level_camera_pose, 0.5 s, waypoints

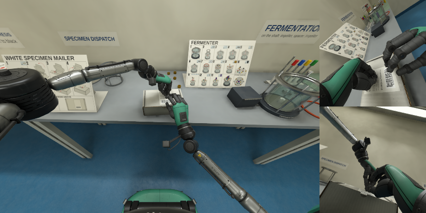R 40 375 374, -40 30 86, 6 -93 35, 19, tips 16 40 124, 21 74 125, 4 74 125, -13 74 122, -27 76 110. L 31 389 458, 9 100 4, -91 9 -40, 0, tips 15 -46 123, 21 -53 125, 4 -48 124, -13 -51 122, -27 -53 109. Base. Head 0 40. Camera 1295, 0 73 68, 100 0 0
R510594343460530586506407535019t500500500i500500500m500500500r500500500l500500500 L508597365509600504409509460000t500500500i500500500m500500500r500500500l500500500 B500500500 E500500

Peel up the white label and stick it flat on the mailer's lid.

R512592340460531586505407536025t499487500i500494500m500493500r500494500l499494500 L509594367508600503409509460000t502490496i499508497m501502499l500499500
